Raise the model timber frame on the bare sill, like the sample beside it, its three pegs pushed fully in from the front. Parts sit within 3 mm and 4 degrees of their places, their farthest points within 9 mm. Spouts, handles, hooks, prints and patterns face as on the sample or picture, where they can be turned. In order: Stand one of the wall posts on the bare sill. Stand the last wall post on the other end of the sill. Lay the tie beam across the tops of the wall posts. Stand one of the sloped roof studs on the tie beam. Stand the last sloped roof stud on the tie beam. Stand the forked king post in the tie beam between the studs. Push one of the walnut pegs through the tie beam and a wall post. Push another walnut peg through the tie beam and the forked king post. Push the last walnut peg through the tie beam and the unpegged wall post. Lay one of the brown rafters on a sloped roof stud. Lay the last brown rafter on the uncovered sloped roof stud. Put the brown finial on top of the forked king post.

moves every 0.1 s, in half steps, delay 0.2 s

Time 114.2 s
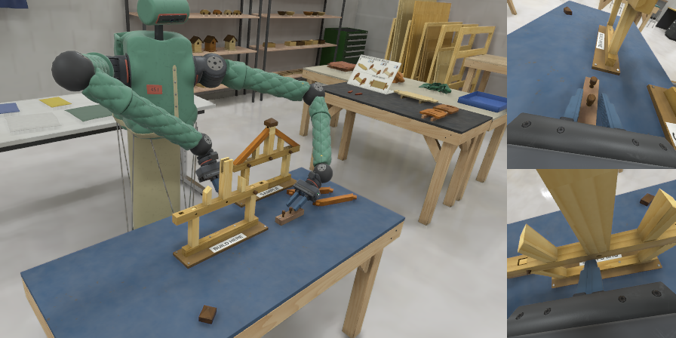C526 R486685563547573450427499432000e369571543 L556715602436551442432499573031e586628747

L500496500500500500469
hold
hold
L497496501
hold
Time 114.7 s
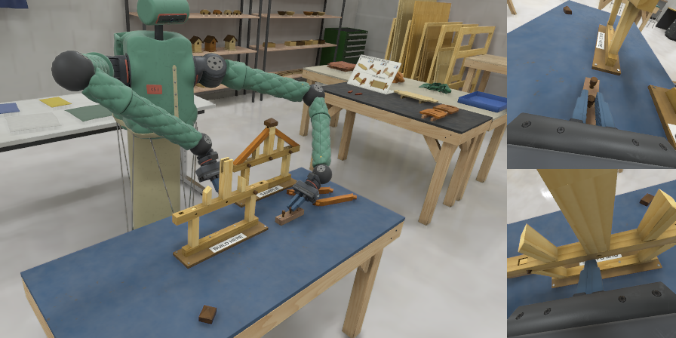C526 R486685563547573450427499432000e369571543 L555716601436550442432499573013e586629746

hold
L497488501
L497476501
L497456501e504486495
L494438498502500501500
L491430490508498503500
L484432484514496507500
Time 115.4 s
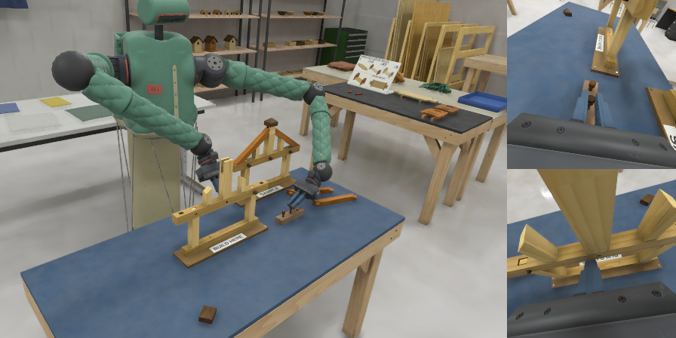C526 R486685563547573450427499432000e369571543 L555711602436550442432499573013e586626747

L481440476521494512500
L475446468527494514500
L467450456535492516500
L459452447541488516500
L452454438545486516500
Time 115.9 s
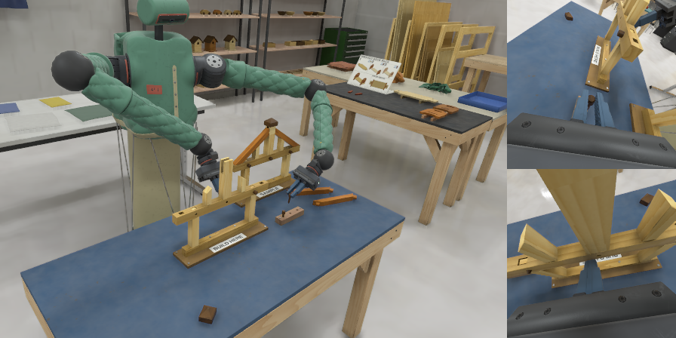C526 R486685563547573450427499432000e369571543 L551696596435554447430483569013e587622745

L451458434545484516500e508504399
L448464431545484516500
L447466428546482514500
L445470428548482513500
L446470426547482510500
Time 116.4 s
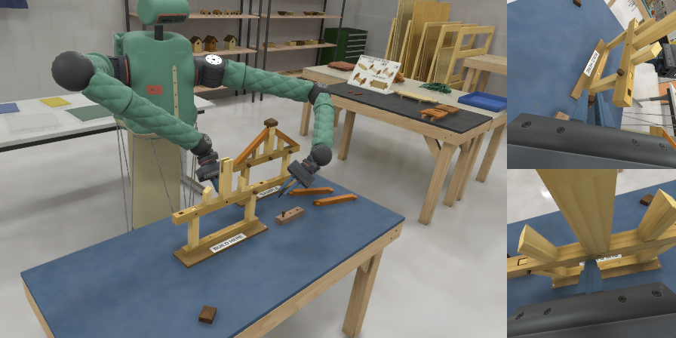C526 R486685563547573450427499432000e369571543 L540685581431562462428449547013e589622725

L446474426546482508500
L444476425549480506500
L445482428547480506500e476486375
L445482428547480504500
L448488431548478502500
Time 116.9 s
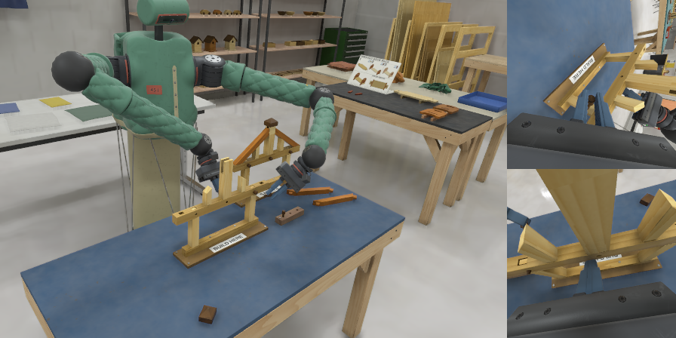C526 R486685563547573450427499432000e369571543 L527679561430569479429430508013e587620696

L447494433549478500500
L452502438547478498500
L451508447547478498500
L452514468539480497500
L449520488531484496500
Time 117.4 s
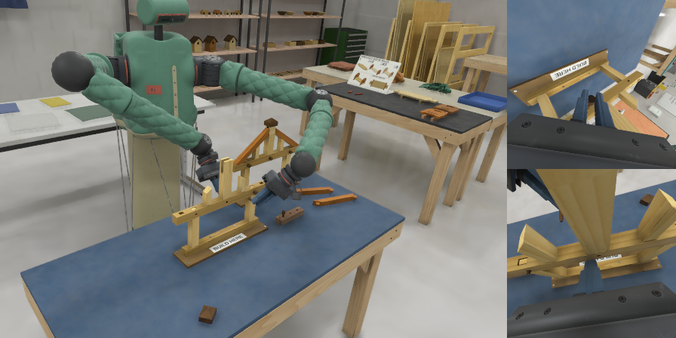C526 R486685563546573450427499432000e369571543 L515678544431572495432433469013e578615667

L452522511520490497500e479504463
L453520526513494498500e486506474
L465514526
L476508519503498499500
L488504511
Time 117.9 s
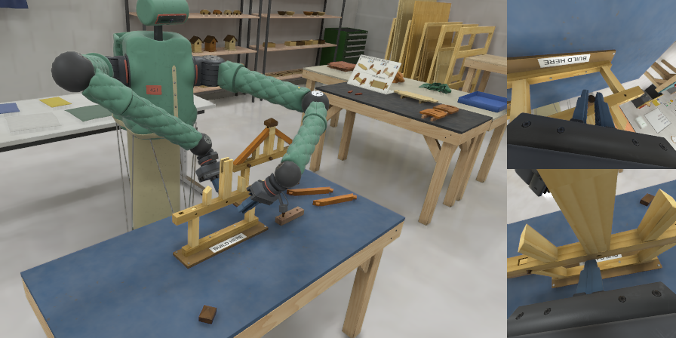C526 R486685563547573450427499432000e370571543 L502684540433574507437449441013e573613656

hold
hold
hold
hold
R499498502 L497496503
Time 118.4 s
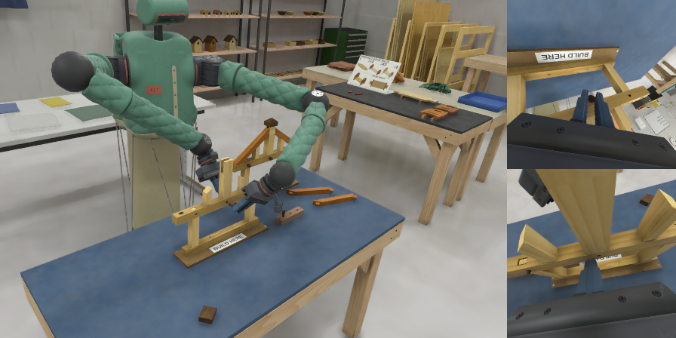C526 R486685563547573450427499432000e370571543 L498685543433574508438450440013e573614656

R500498500499500497500 L494498506500502500500
R500500500 L490498509
R501498498 L488498509
R503498497498502499500 L490496509
R503496497 L490496509
R501498498 L488498509
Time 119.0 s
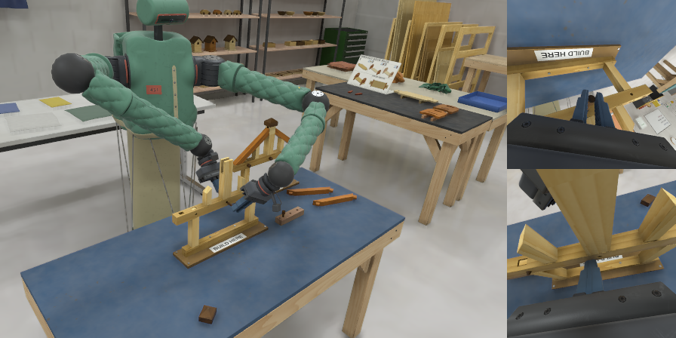C526 R487685563547572449427500432000e370572543 L497685544433574508437450441013e574614657

R501496496 L488498509
R502496494 L486500510
R503496492 L485500512
L483500511
R505496491
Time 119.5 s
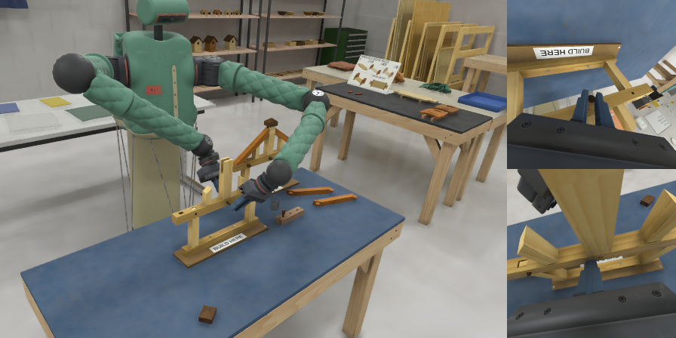C526 R487685563547572449427499432000e370572543 L496685546433574508437450441013e574614658

L487500508
hold
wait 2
R503496492 L485500512501502503500
R503498492498502499500 L482500515
L479500516
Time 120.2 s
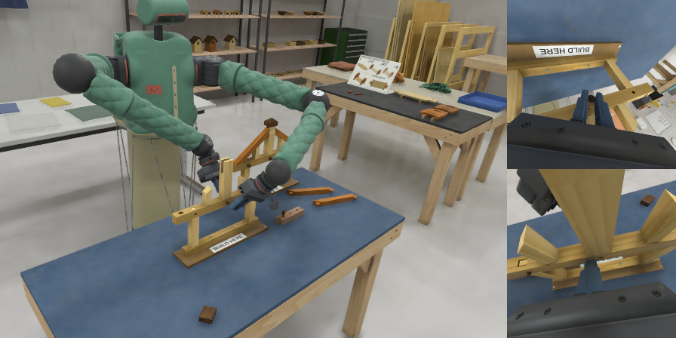C526 R487685563547572449427499432000e370572543 L495685546434574507437450441013e574614658

R503496492 L479500516
L482500515
L481500517502502501500
L479500516
L479500516
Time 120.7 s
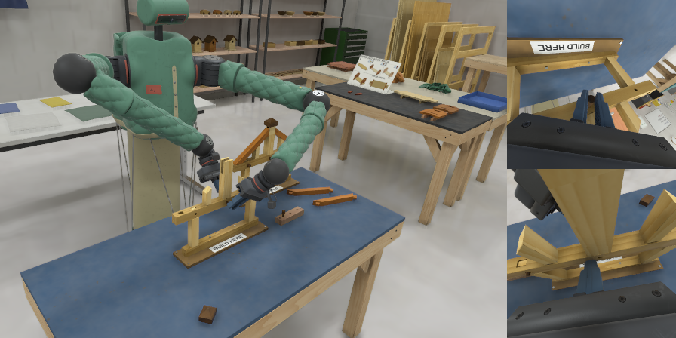C526 R487685563546572449426499433000e371572543 L493685548433574508437449441013e575614659

L482500515
L481500517502502501500
R506496489 L479500516
R509498486 L480500514
R510498482e510506501 L480500514
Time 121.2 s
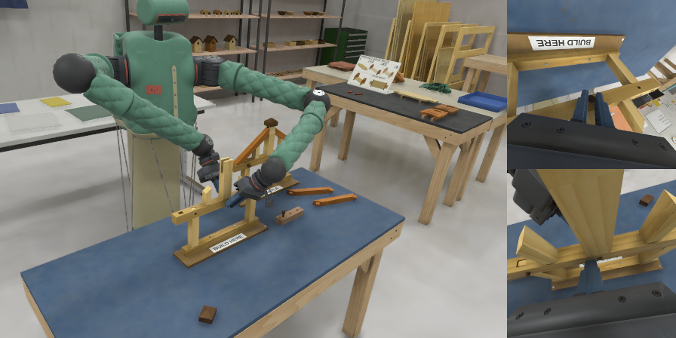C526 R487685563546573449426499433000e371572543 L491685550433574508437450441013e575614660

R511496481 L478502515
R497494501499500497500 L497498501502502501500
hold
hold
hold
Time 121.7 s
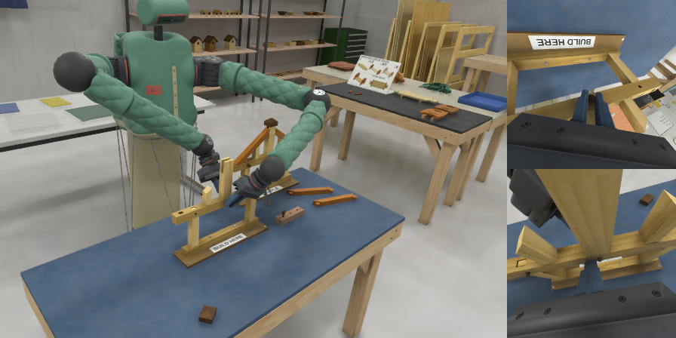C526 R487685562546573449426499433000e370571543 L491685551434575508436450441013e576614660

hold
hold
R497496501498502499500 L496498501499500502510
hold
hold
hold
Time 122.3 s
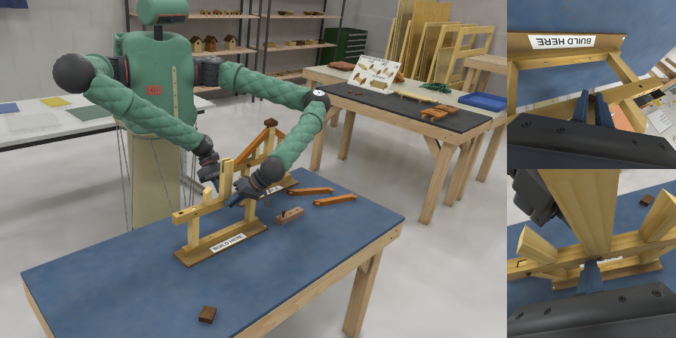C526 R487685562546572448426499433000e370572543 L491685551433574509437450441013e575614660

R494498504 L500494500
R487498512500498500500 L507490498
R476498515 L517482493
R464496511 L530474487499502497500
R452496498502500501500e464502494 L543468487494506500500
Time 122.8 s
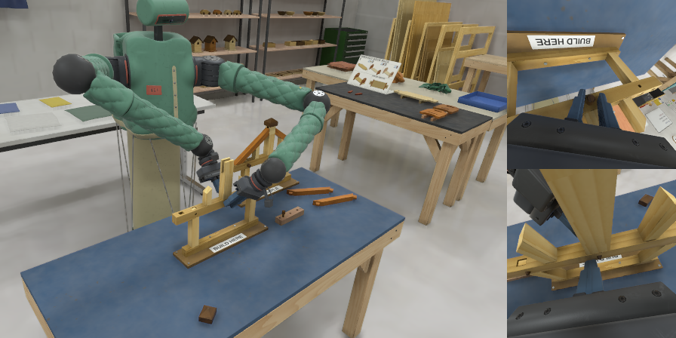C526 R486685563546572448426499433000e370573543 L491685550433574508437449441023e575614660

R444496474e442504490 L546468495486512504500
R434496451e410522483 L547472510476518507508
R425496437e376550480 L548478525468526508500
R420496434e373548487 L551484537461530509500
R429500443e390548493 L549492543458532511500
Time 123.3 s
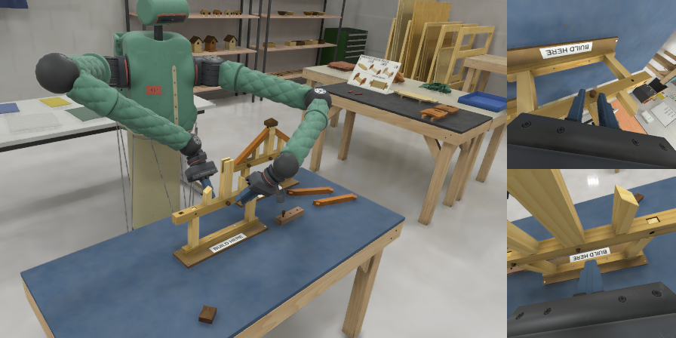C526 R476685561546573449426499433000e356573541 L501679548432573507434445449023e577613664

R451496451e416544498 L549498547456534510500
R475498457e449532499 L551502548455532507500
R496500465e487514500 L552510550457530508500
R507496473 L556512552457530508500
R507498486 L554518551458530506500
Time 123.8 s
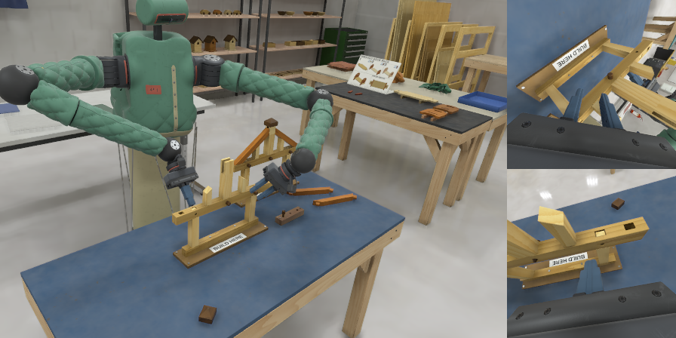C526 R459685545546573449426499433000e329584539 L516677560427569500431427496031e584619682

R502498494 L554520553456528504500
L555520555456528504500
L554520553456526504500
L556524552456526504500
L554528551454526503500e502516543
